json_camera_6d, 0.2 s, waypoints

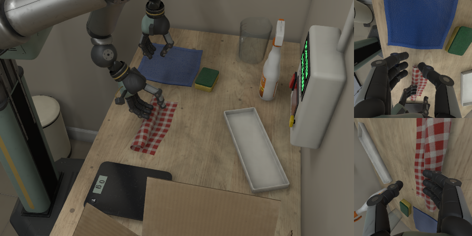R -73 -34 1271, 60 65 46, -76 29 58, 43, tips 0 -31 145, 23 29 147, 0 29 147, -23 30 147. L -68 -228 1366, 0 70 72, 97 17 -17, 21, tips 0 20 145, 23 -18 147, 0 -18 146, -23 -18 146. Base. Camera 966, 0 -69 -72
{"right": {"position": [-0.073, -0.034, 1.271], "rotation": [-0.243, 0.699, -0.672, -0.762, 0.292, 0.579], "gripper": 0.043, "thumb": [0.000, -0.031, 0.145], "index": [0.023, 0.029, 0.147], "middle": [0.000, 0.029, 0.147], "ring": [-0.023, 0.030, 0.147]}, "left": {"position": [-0.068, -0.228, 1.366], "rotation": [0.241, -0.697, 0.675, 0.970, 0.172, -0.169], "gripper": 0.021, "thumb": [0.000, 0.020, 0.145], "index": [0.023, -0.018, 0.147], "middle": [0.000, -0.018, 0.146], "ring": [-0.023, -0.018, 0.146]}, "base": [0.000, 0.000, 0.000]}

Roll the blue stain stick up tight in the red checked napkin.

{"right": {"position": [-0.043, -0.020, 1.278], "rotation": [-0.250, 0.697, -0.673, -0.697, 0.353, 0.624], "gripper": 0.043, "thumb": [0.000, -0.032, 0.145], "index": [0.023, 0.030, 0.147], "middle": [0.000, 0.030, 0.147], "ring": [-0.023, 0.030, 0.147]}, "left": {"position": [-0.068, -0.228, 1.367], "rotation": [0.238, -0.700, 0.673, 0.971, 0.168, -0.169], "gripper": 0.021, "thumb": [0.000, 0.020, 0.145], "index": [0.023, -0.018, 0.147], "middle": [0.000, -0.019, 0.146], "ring": [-0.023, -0.018, 0.146]}, "base": [0.000, 0.000, 0.000]}
